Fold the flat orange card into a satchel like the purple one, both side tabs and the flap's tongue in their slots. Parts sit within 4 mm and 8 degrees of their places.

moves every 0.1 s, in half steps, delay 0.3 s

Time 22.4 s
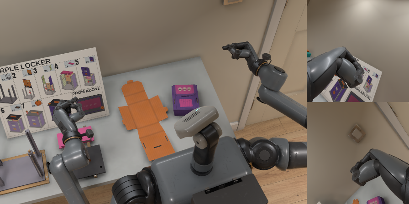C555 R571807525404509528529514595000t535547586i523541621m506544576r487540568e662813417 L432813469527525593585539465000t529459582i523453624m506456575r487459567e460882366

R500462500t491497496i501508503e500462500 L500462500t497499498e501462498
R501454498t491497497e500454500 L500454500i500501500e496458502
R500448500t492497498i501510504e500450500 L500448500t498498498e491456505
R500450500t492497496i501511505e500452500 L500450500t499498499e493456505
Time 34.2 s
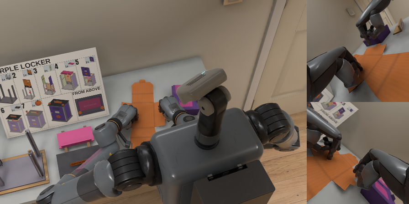C555 R513869494480589541462455581000t523544581i523547624m506544575r487540567e620836444 L483878491523589540456546422000t523456581i524452624m506456575r487459567e426818378

R513514500 Li500502499
hold
Li500503499
Li500502499
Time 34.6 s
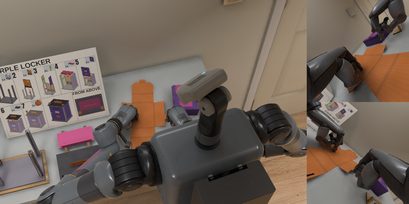C555 R520872486481589541463454581000t523544581i523547624m506544575r487540567e628833437 L483878491523589540456546423000t523456581i524452624m506456575r487459567e426818377

Li500503499
Li500502499
R499502502500502500500
R498508506500510500500
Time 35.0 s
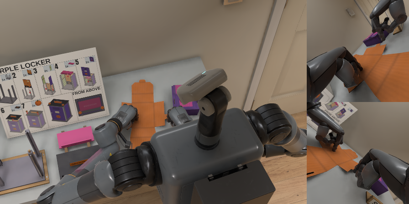C555 R520872486481589541463455581000t523544581i523547624m506544575r487540567e628833437 L483878491523589540456546423000t523456581i524453624m506456575r487459567e426818377

R498514512500520500500 Li500501500
R499516514500526500500
R497518513498524499500
R495520509498514499500
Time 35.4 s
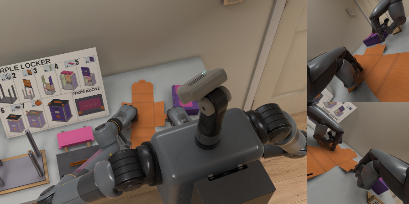C555 R519874487484589543469454583000t523544581i523547624m506544575r487540567e624836436 L483878491523589540456546423000t523456581i523453624m506456575r487459567e426818377

R495518503
R492514501 Li500502499
R489510501
R487508500500500500500
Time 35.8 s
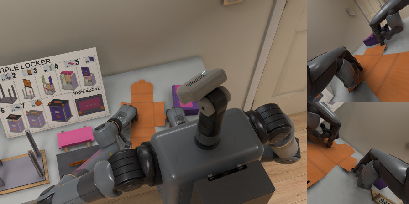C555 R519878489489589544479455587000t523544581i523547624m506544575r487540567e618839433 L483878491523589540456546423000t523456581i524452624m506456575r487459567e426818377

R486506499 Li500501500
R487500500
R489494501
R489486501498494499500
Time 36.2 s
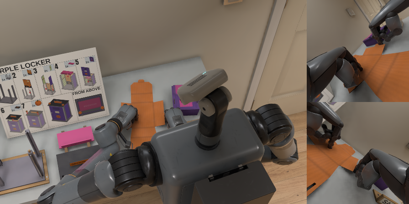C555 R517878489489589545479454586000t523544581i523547624m506544575r487540567e617840433 L483878491523589540456546423000t523457581i523453624m506456575r487459567e426818378

R486480502500490500500e503496518
R482478501500488500500
R480482499500488500500
R477486500500488500500
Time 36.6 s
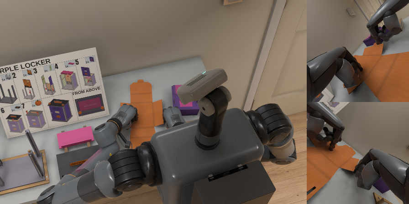C555 R515875489488589544476454586000t523544581i523547624m506544575r487540567e616840435 L483878491523589540456546423000t523456581i523453624m506456575r487459567e426818377

R476490501500488500500
R473494501500488500500
R472498500500488500500
R472502500500488500500
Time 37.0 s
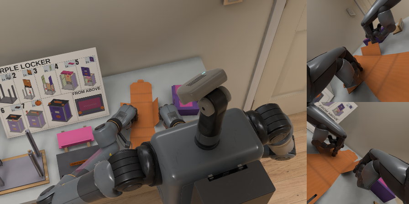C555 R510872489484589542469455583000t523544581i523547624m506544575r487540567e615840438 L483878491523589540456546423000t523456581i523453624m506456575r487459567e426818377

R472504500500488500500
R473508501500488500500
R474514500500488500500
R480518499
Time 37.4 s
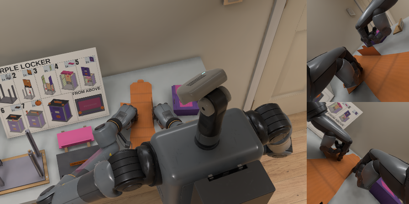C555 R504872489480589541461454580000t523544581i523547624m506544575r487540567e613840441 L483878491523589540456546423000t523456581i523453624m506456575r487459567e426818377

R484520500
R490518500
R494516501e495498506 L500502497500498500500
R497512500 L491486495500492500500
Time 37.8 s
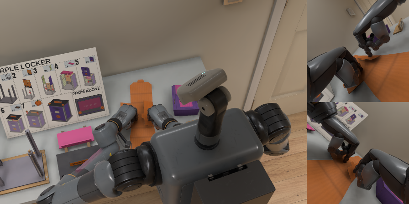C555 R499875489478589540457454578000t523544581i523547624m506544575r487540567e610840442 L483878491523589540456546423000t523456581i523453624m506456575r487459567e426818377

R499516502 L476470491500484500500
R499516502498500499500 L453466482500476500500
L436476474500468500500
L430492475500466500500i500501500
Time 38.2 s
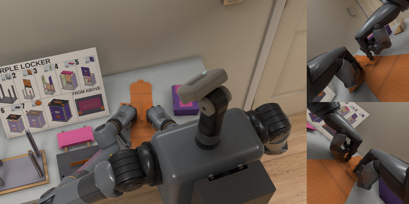C555 R499876489478589541457454578000t523544581i523547624m506544575r487540567e609840443 L481874490520589541461546420000t523456581i523453624m506456575r487459567e426818374

L435506482500468500500i500501500
L455520492500478500500i500501500
R499516502 L476526498i500501500
L490518502i500501500
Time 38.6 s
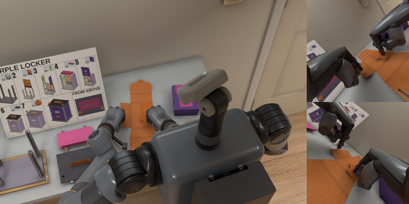C555 R499876489477589540458454578000t523544581i523547624m506544575r487540567e609840443 L468871485511589544479546414000t523456581i523453624m506456575r487459567e431819362

hold
hold
hold
hold
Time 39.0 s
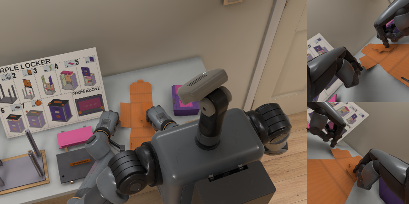C555 R498876489477589540458454578000t523544581i523547624m506544575r487540567e609840443 L464875484508589545484546412000t523456581i523453624m506456575r487459567e436823358

hold
L497502503
hold
L497502503
Ri500499499 L497502503
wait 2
Ri500501500 L497508500500498500500
L497516500500496500500
L503514500
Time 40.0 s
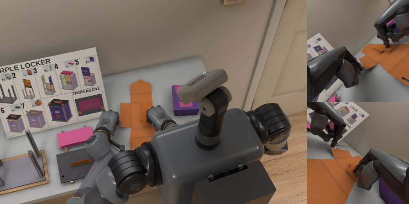C555 R498876489477589540458454578000t523543581i523547624m506544575r487540567e609840443 L463875484508589545484546412000t523456581i523453624m506456575r487459567e436823358

L507510501
L510504503
L510500503
L509494502e493496502
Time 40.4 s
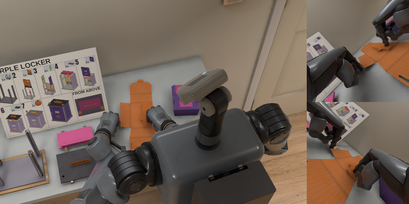C555 R498876489477589540458454578000t523543581i523547624m506544575r487540567e609840443 L464877484508589545486546412000t523456581i523453624m506456575r487459567e438825357

L507488501
Ri500502500 L510484503498504499500
L513480503498510499500
Ri500503500 L516482503500512500500
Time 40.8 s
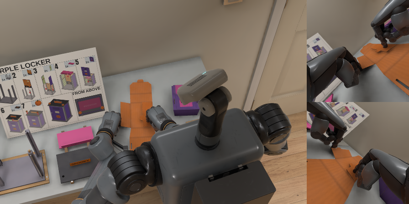C555 R498876489477589540458454578000t523543581i523547624m506544575r487540567e609840443 L466876484507589545486546412000t523456581i523454623m506456575r487459567e439825358

L517484504500512500500
Ri500504501 L519486505500512500500
L520492503500512500500
Ri500504501 L523496503500512500500
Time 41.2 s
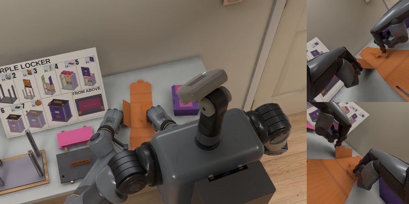C555 R498877489477589540458454578000t523543581i523547624m506544575r487540567e609840443 L469872484510589545480546413000t523456581i523453624m506456575r487459567e434821359

L527498504498512499500
Ri500505501 L529502505498512499500
L527506504500512500500
L525510504500510500500
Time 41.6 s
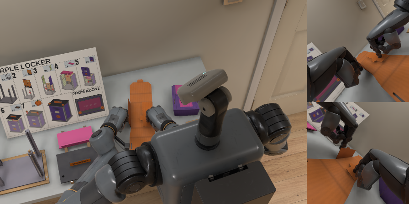C555 R498877489477589540458454578000t523543581i524548624m506544575r487540567e609840443 L475870485514589543471546416000t523456581i523453624m506456575r487459567e429818364

Ri500505501 L522514505500510500500
Ri500506501 L517518504
L513522503
L509520502
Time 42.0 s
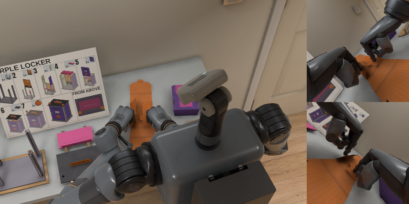C555 R498877489477589540457454578000t523544581i524548624m506544575r487540567e609840443 L481872485518589542465546418000t523456581i523454623m506456575r487459567e428818368

R500512503 L503514503
R499498504498498499500i501506501 L500512503
R499482507498494499500 L499510502
R492458522496482499500
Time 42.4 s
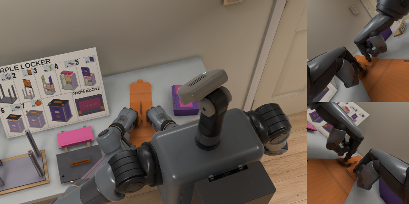C555 R498877489477589540457454578000t523544581i524549624m506544575r487540567e609840443 L483875485518589542464546419000t523456581i523453624m506456575r487459567e430820368

R488444534490472500500i500499500 L499508502
R489460542487468500500i500498500
R488484544488466498500i500497499e520456570
R486496546490466497500e517448575
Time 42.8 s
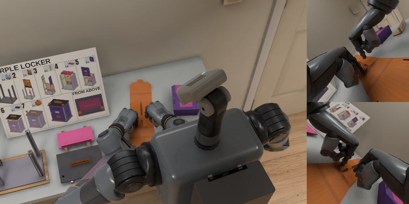C555 R497869493473590533448457574000t523544581i524550625m506544575r487540567e612837449 L483876485518589542464546419000t523456581i523453624m506456575r487459567e430821368

R488498547490466497500
R489500545490466497500
R489500545488464498500
R488498544488464498500
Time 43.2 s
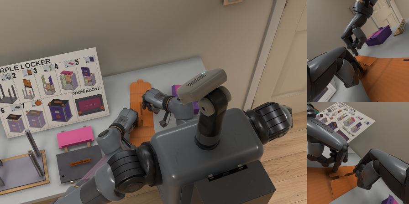C555 R494867502469593519430464561000t523544581i524548624m506544575r487540567e615827464 L483876485519589542464546419000t523456581i523454624m506456575r487459567e430821368

R488498544490466497500
R488500544488466496500
R487502541488466496500
R488508531490470497500
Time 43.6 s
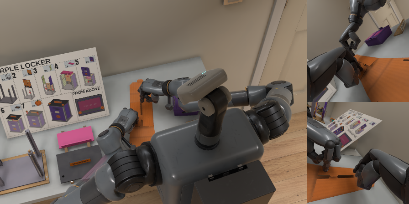C555 R492866510468594505417469546000t523544581i524548624m506544575r487540567e615815476 L483876486519589542464546419000t523456581i523454623m506456575r487459567e430821368

R491518518488474496500
R490524512489476494500
R492522517492476494500
R493520518492476494500
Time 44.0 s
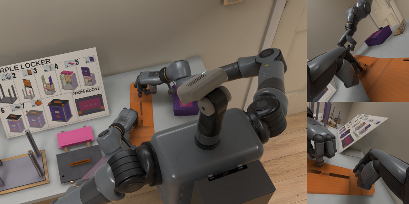C555 R489868517471595488406475525000t523544581i524548624m506544575r487540567e599784495 L483876486518589542464546419000t523456581i523454623m506456575r487459567e430821368

R493518515492476494500 Li500500499
R498514506494484495500
R500506500
Li500497501
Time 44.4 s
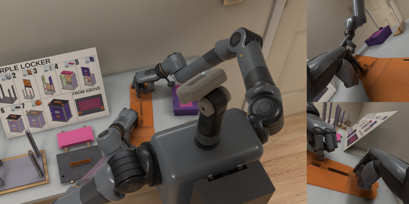C555 R487871520477595479403479509000t523544581i524548624m506544575r487540567e574770497 L483876485519589542464546419000t523456581i523453624m506456575r487459567e430821368

Li500503499
Li500505498
Li499506498
Li499507497
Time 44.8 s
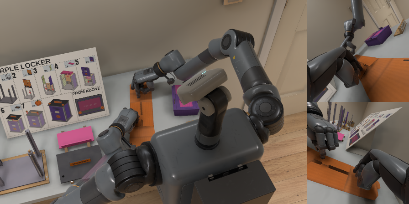C555 R487872520479595477402480507000t523544581i524548624m506544575r487540567e572771497 L483876486519589542464546419000t523456581i524452623m506456575r487459567e430821368

Li499507497
R499508502e503516503 Li500505498
R493522505e506534499 Li500506497
R495528506e503542500 Li499507497
R496524502 Li499508496
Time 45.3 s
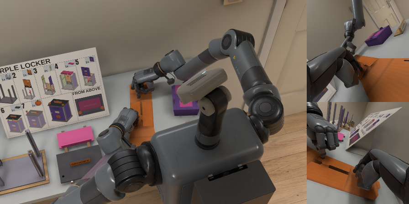C555 R487872520479595477402480507000t523544581i524548624m506544575r487540567e572771497 L483875486519589542464546419000t523456581i523454623m506456575r487459567e430821368

R499516502 L497504497
R502516501 L497494497i499509495
L499480502i499507496
L499468504
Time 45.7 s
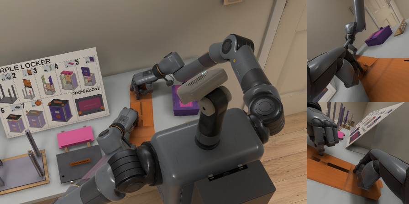C555 R486876521478595477402479507000t523544581i523547624m506544575r487540567e573777496 L483875486518589542464546419000t523456581i523457622m506456575r487459567e430821368

L500462503i500502500
L500460503i500493504
R501510498494498498500 L502466510i501492504
R498502496482496493500e481510495 L511480522i500495502
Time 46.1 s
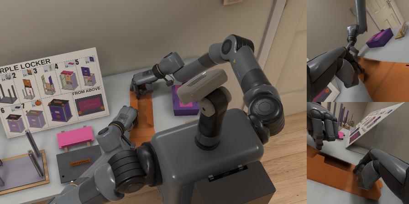C555 R486876521478595477402479507000t523544581i523547624m506544575r487540567e573777496 L483869485518589542464546419000t523456581i523462619m506456575r487459567e427817369

R496496486472494490500 L517494527
R493496477469494491500e469520491 L518508522
R493500474469492491500e470536486 L516512515500502500500
R495512478471492492500e469558481 L514516511i500499500
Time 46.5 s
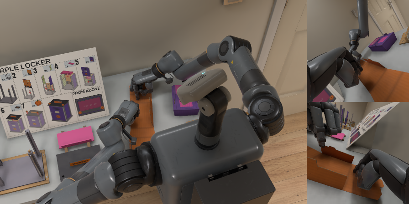C555 R486876519482592465402484506000t523544581i523547624m506544575r487540567e569779495 L485865489518589542464545418000t523456581i523454623m506456575r487459567e425816373

R496518486478494492500e476560478 L510512510
R499518494e488540486 L505506507
R502518494e499526494
R502518494e503514497
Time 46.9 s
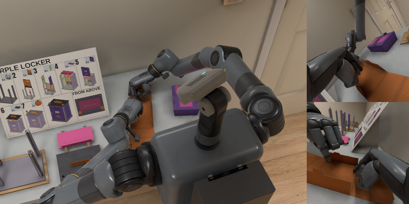C555 R484876515489585448401490504000t523544581i523547624m506544575r487540567e564786493 L488867492519589541463545419000t523456581i523453623m506456575r487459567e426819376

hold
hold
L518498499
L535496498
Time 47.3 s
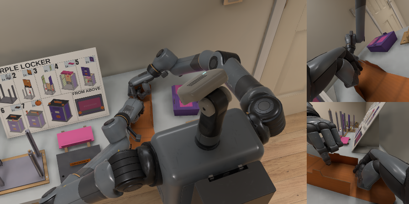C555 R484876515490583446401491504000t523544581i523546624m506544575r487540567e563791491 L489867492518589541463545419000t523456581i524453623m506456575r487459567e427819377

Ri500502501 L534498499
L520500501
L512500502
L509502502
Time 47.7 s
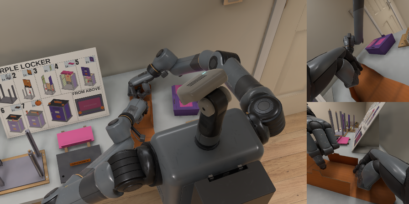C555 R484876515490583446401491504000t523544581i523546624m506544575r487540567e563791491 L494867491519589541463545419000t523456581i524453623m506456575r487459567e429821377

L506502502
L503500503
hold
Ri500502501
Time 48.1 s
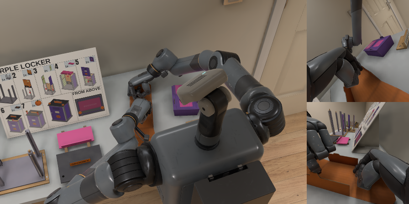C555 R484876515490583446401491504000t523544581i523546623m506544575r487540567e563791491 L496867491518589542463545419000t523456581i524453623m506456575r487459567e430823378

hold
hold
Ri500503501
L499502502
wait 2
L503502503
